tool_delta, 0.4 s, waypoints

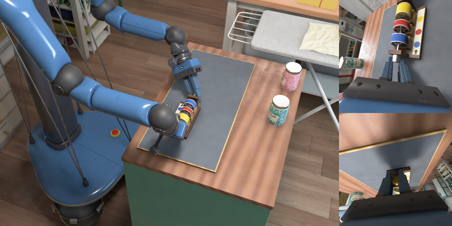R 19 1015 848, 18 87 46, -93 0 37, 20. L 93 1014 1032, 34 66 -67, -71 64 28, 19. Base. Camera 1069, 0 73 68, 100 0 0

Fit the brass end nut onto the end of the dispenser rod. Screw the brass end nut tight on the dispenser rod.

R500501499494500504490 L501499500506500504491 B500500500
